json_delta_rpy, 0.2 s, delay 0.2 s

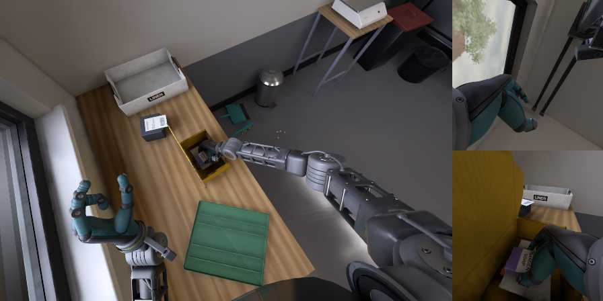R 552 -29 44, -10 48 -87, 98 20 -1, 35, tips 15 11 124, 15 76 125, 6 45 63, -10 43 55. L 346 147 595, 71 -46 54, 12 -67 -73, 25, tips 15 -19 124, 16 -75 126, 6 -44 74, -10 -40 66. Base. Head -22 68. Camera 213 -21 898, 35 -14 -93, -37 -93 0

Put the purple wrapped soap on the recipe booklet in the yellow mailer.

{"right": {"position": {"x": -0.3, "y": 0.3, "z": -0.5}, "grip": 0.44, "thumb": {"thumb_x": -0.1, "thumb_y": -4.9, "thumb_z": 0.1}, "index": {"index_x": -0.2, "index_y": 4.9, "index_z": 0.2}}, "left": {"grip": 0.25}}
